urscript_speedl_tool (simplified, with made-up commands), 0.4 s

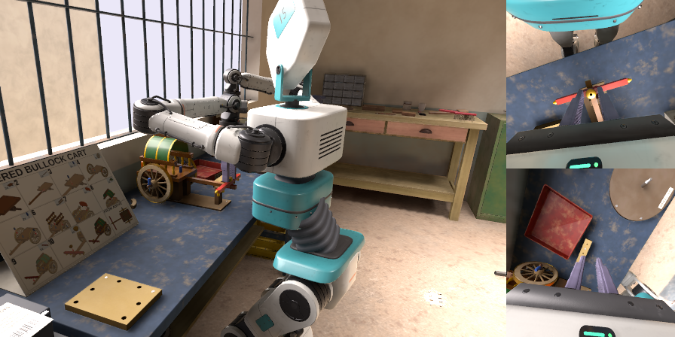R -80 346 1464, 0 100 0, 100 0 -8, 26. L -68 417 1195, 1 100 -2, -49 -1 -87, 34. Base. Camera 1334, 1 31 95, 100 -4 0

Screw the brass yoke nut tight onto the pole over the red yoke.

right: speedl(in_tool([0.000, 0.000, 0.000, 0.00, 0.00, 0.00]), a=5)
right: rq_move(203)
left: speedl(in_tool([0.000, 0.000, -0.006, 0.00, 0.00, 0.00]), a=5)
left: rq_move(180)
set_base([0.000, 0.000, 0.000])
